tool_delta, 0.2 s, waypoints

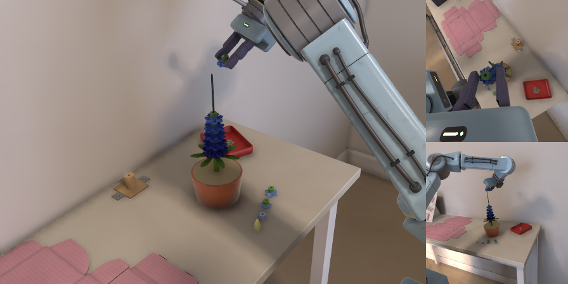R 4 336 859, -70 64 -33, -43 -1 90, 33. Camera 665, -2 53 85, 100 4 0

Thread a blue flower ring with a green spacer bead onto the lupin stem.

R507500508499500501494
